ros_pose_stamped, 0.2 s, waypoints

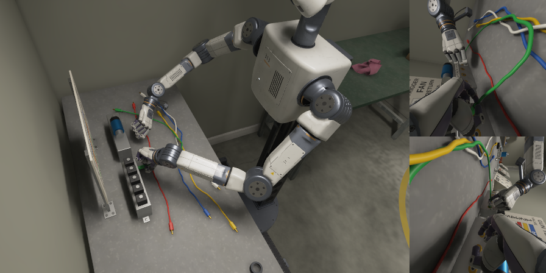R 605 -241 41, 80 2 -59, -2 100 0, 14, tips 17 27 106, 17 67 108, 6 44 74, -10 40 66, -21 39 60. L 610 -50 35, 51 1 -86, -1 100 0, 0, tips 18 -36 105, 19 -52 107, 7 -45 63, -10 -42 56, -22 -42 51. Base. Camera 716 612 1026, -32 -56 -76, -91 40 9
right_pose: {position: {x: 0.6049, y: -0.2411, z: 0.0411}, orientation: {x: -0.009, y: 0.893, z: 0.005, w: 0.450}}
right_gripper: {position: 0.0137}
right_thumb: {thumb_x: 0.0170, thumb_y: 0.0266, thumb_z: 0.1061}
right_index: {index_x: 0.0172, index_y: 0.0670, index_z: 0.1079}
right_middle: {middle_x: 0.0065, middle_y: 0.0437, middle_z: 0.0739}
right_ring: {ring_x: -0.0096, ring_y: 0.0400, ring_z: 0.0660}
right_little: {little_x: -0.0210, little_y: 0.0387, little_z: 0.0601}
left_pose: {position: {x: 0.6105, y: -0.0500, z: 0.0349}, orientation: {x: -0.008, y: 0.965, z: 0.001, w: 0.263}}
left_gripper: {position: 0.0000}
left_thumb: {thumb_x: 0.0182, thumb_y: -0.0356, thumb_z: 0.1052}
left_index: {index_x: 0.0192, index_y: -0.0523, index_z: 0.1071}
left_middle: {middle_x: 0.0066, middle_y: -0.0453, middle_z: 0.0628}
left_ring: {ring_x: -0.0100, ring_y: -0.0423, ring_z: 0.0561}
left_little: {little_x: -0.0218, little_y: -0.0417, little_z: 0.0512}
base: {forward: 0.0000, left: 0.0000, turn_left: 0.000}

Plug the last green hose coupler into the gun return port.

right_pose: {position: {x: 0.5981, y: -0.2493, z: 0.0541}, orientation: {x: 0.004, y: 0.900, z: 0.001, w: 0.436}}
right_gripper: {position: 0.0136}
right_thumb: {thumb_x: 0.0170, thumb_y: 0.0268, thumb_z: 0.1061}
right_index: {index_x: 0.0171, index_y: 0.0675, index_z: 0.1076}
right_middle: {middle_x: 0.0065, middle_y: 0.0437, middle_z: 0.0740}
right_little: {little_x: -0.0208, little_y: 0.0387, little_z: 0.0600}
left_pose: {position: {x: 0.6136, y: -0.0494, z: 0.0358}, orientation: {x: -0.008, y: 0.965, z: 0.001, w: 0.264}}
left_gripper: {position: 0.0002}
left_thumb: {thumb_x: 0.0203, thumb_y: -0.0544, thumb_z: 0.0940}
left_index: {index_x: 0.0232, index_y: -0.0345, index_z: 0.0949}
left_middle: {middle_x: 0.0066, middle_y: -0.0455, middle_z: 0.0629}
left_ring: {ring_x: -0.0101, ring_y: -0.0426, ring_z: 0.0558}
left_little: {little_x: -0.0212, little_y: -0.0409, little_z: 0.0514}
base: {forward: 0.0000, left: 0.0000, turn_left: 0.001}
